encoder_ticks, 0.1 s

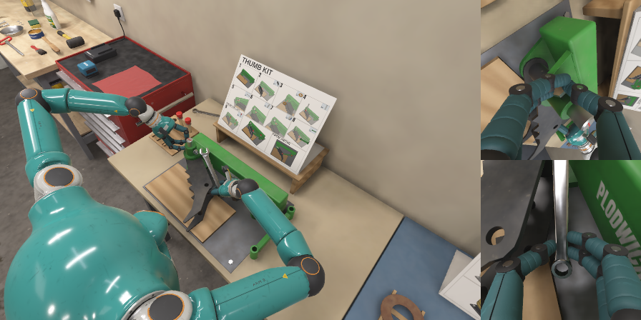R joints 78 45 -71 104 85 -42 87, 454 69 37, 10 70 -71, 97 -23 -10, 10, tips 0 -13 145, 12 15 146, -12 13 146. L joints 80 99 -74 121 -78 39 9, 471 272 128, 44 -43 -79, 72 -35 60, 0, tips 0 10 145, 12 4 141, -12 -15 146. Torso joints 472. Base. Camera 60 -404 900, 48 44 -75, 68 -73 0
2938,2556,1239,3227,3015,1575,3032,10,0,-13,145,12,15,146,-12,13,146,2964,3174,1210,3426,1159,2496,2151,0,0,10,145,12,4,141,-12,-15,146,472,0,0,2048

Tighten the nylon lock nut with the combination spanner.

2941,2563,1243,3233,3021,1570,3032,0,0,3,137,12,1,141,-12,-1,140,2963,3173,1209,3424,1161,2497,2149,0,0,-10,135,12,12,136,-12,11,132,472,0,0,2048
